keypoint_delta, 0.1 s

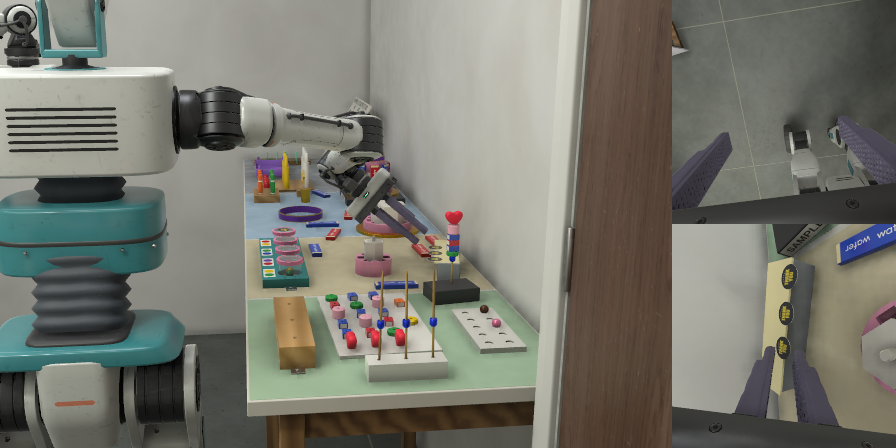R 192 471 1779, 77 61 -18, -60 79 14, 22. L -655 244 1682, 0 100 0, 99 0 12, 128. Base. Camera 556, 0 24 97, 100 0 0

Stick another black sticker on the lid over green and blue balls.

R502502500500501500500501500 L500500500 B500500500
